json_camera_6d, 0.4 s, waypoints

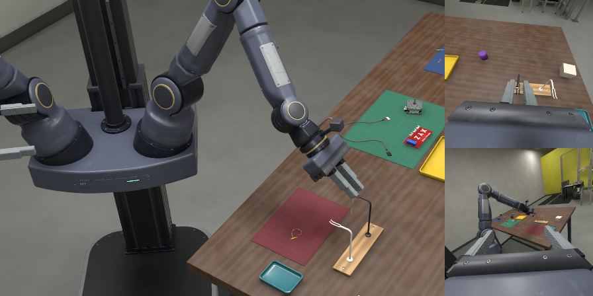R -408 -40 1399, 99 -11 12, 16 76 -63, 110. L 299 94 1492, 66 75 3, -59 55 -59, 17. Camera 1172, -8 -77 -63
{"right": {"position": [-0.408, -0.040, 1.399], "rotation": [0.025, -0.637, -0.770, 0.159, 0.763, -0.626], "gripper": 0.110}, "left": {"position": [0.299, 0.094, 1.492], "rotation": [0.457, -0.376, -0.806, -0.593, 0.546, -0.591], "gripper": 0.017}}

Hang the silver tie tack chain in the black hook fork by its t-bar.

{"right": {"position": [-0.408, -0.040, 1.400], "rotation": [0.024, -0.638, -0.770, 0.159, 0.762, -0.627], "gripper": 0.110}, "left": {"position": [0.301, 0.098, 1.495], "rotation": [0.457, -0.376, -0.806, -0.593, 0.546, -0.591], "gripper": 0.014}}
